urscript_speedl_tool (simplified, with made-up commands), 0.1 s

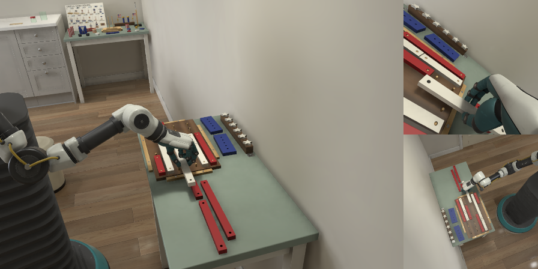R -83 595 881, 10 99 3, 96 -10 28, 17, tips 14 31 124, 23 63 125, 6 62 125, -10 42 56, -22 42 51. Base. Camera 663, -2 49 87, 100 4 0

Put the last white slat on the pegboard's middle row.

speedl(in_tool([0.233, 0.035, 0.007, 0.00, 0.00, 0.00]), a=5)
rq_move(250)
set_thumb([0.000, 0.000, 0.000])
set_index([0.000, 0.000, 0.000])
set_middle([0.000, 0.000, 0.000])
set_ring([0.000, 0.000, 0.000])
set_little([0.000, 0.000, 0.000])
set_base([0.000, 0.000, 0.00])
